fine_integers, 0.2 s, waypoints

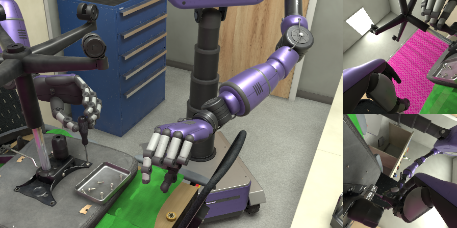R 534 -663 907, 96 20 -22, -19 98 7, 26, tips 26 56 218, 36 107 219, 7 109 219, -21 102 213, -48 106 191. L 811 -475 846, 55 -51 -66, -27 64 -72, 45, tips 27 -33 218, 27 -132 220, 11 -76 130, -17 -71 116, -37 -68 104. Camera 1647 -705 1605, -81 26 -52, 29 96 2
53366,-66325,90749,-1250,17876,1980,2598,2605,5595,21756,3617,10724,21949,723,10901,21893,-2143,10222,21280,-4777,10558,19136,81128,-47480,84591,-6644,24305,-9682,4471,2660,-3281,21786,2665,-13158,21968,1062,-7587,12974,-1743,-7050,11565,-3703,-6783,10426

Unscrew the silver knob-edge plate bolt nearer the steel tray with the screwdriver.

53470,-66319,91370,-911,17851,1630,1082,3037,8381,20856,3531,8979,21401,753,9885,21497,-2145,10226,21284,-4775,10560,19138,81160,-47452,84591,-6646,24309,-9692,4468,2658,-3272,21785,2649,-13107,21964,1062,-7594,12933,-1759,-7125,11527,-3668,-6833,10389
